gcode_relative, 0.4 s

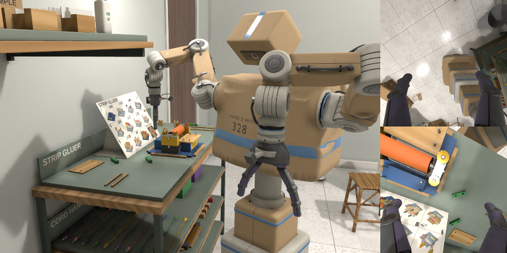R 17 -604 979, 0 1 -100, 68 73 1, 126, tips 0 -89 137, 0 88 137. L 391 219 995, 0 0 -100, 0 -100 0, 126, tips 0 75 146, 0 -74 147. Base. Camera 1038 584 1354, -71 -67 -24, -68 73 -1

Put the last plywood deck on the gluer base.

T1 G91 G1 X0.1 Y-0.1 Z0.0
T2 G91 G1 X0.1 Y-0.1 Z-0.1
M100 (base) -20.4 -16.9 10.8
